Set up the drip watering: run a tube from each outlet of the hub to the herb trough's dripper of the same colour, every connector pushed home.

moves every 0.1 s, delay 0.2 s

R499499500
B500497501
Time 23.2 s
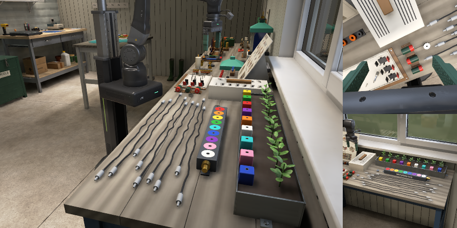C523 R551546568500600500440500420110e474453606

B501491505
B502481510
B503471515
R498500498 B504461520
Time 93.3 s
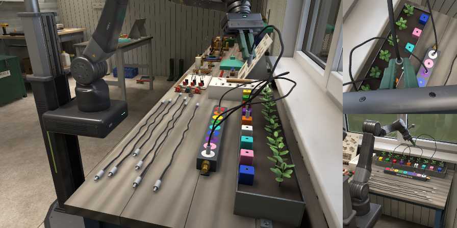C523 R556537424515577438403499475011e468468501

R501560495495498498500
R500553498498499499500
R499545498
R498535499
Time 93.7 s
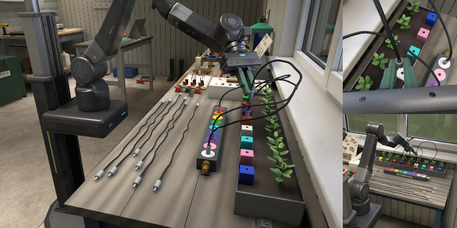C523 R557562421519571432404500473011e476474497

R499527500
R499514501
R499504501
hold
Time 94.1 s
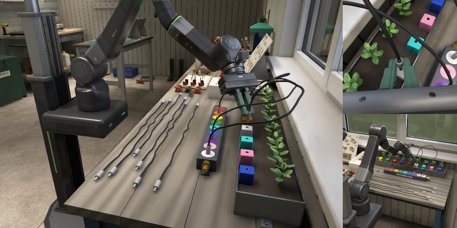C523 R557573420519571432404500472011e480478494

R499499501
hold
hold
R499502501
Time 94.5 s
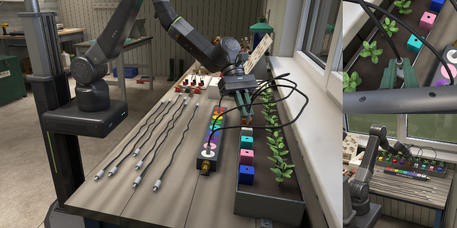C523 R557573421519571432404500472011e480478494

R499504501
R499506500
R499507500
R499509500
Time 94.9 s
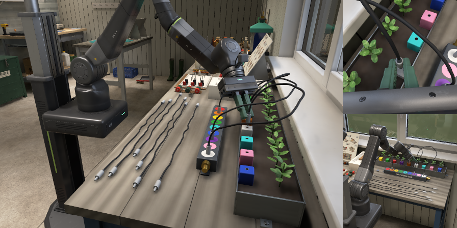C523 R557575421519571432404500472011e481479494

R499510501
R499513501
R499515501
R499519500
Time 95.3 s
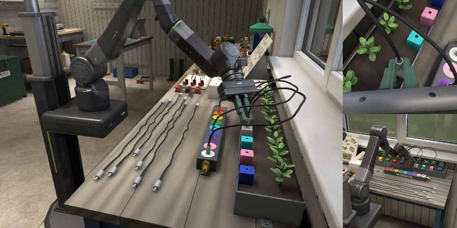C523 R557578421520570431404500473011e482480493

R499521500
R499519500
R499518500503500501500
R499512500
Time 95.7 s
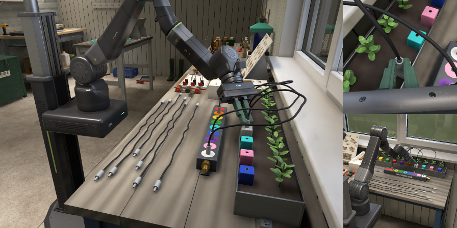C523 R557579421520568430404500473012e483481492

R499506500
R499501500
R499497501
hold
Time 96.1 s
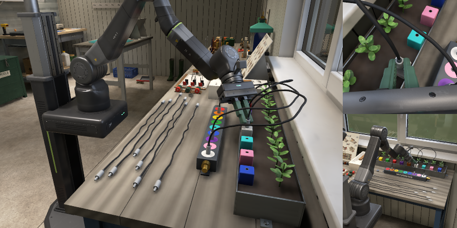C523 R557579421520569431404500473012e482481493

R499497501
hold
hold
R499497501500500500510
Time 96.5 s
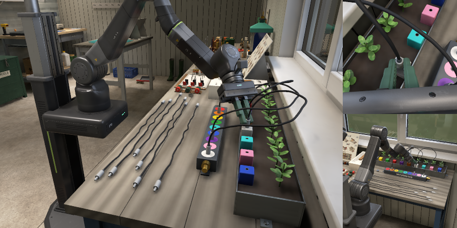C523 R557579421519571432404500473012e482480493

R499497501500500500508
hold
hold
hold
hold
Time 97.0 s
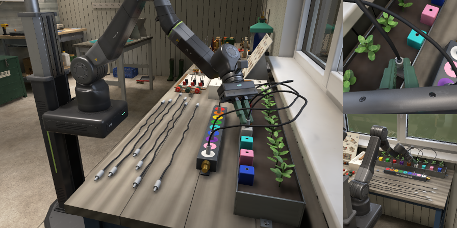C523 R557578421519571432404500473020e482480493

R498498502
R496489509
R494479517
R492468524501500500500
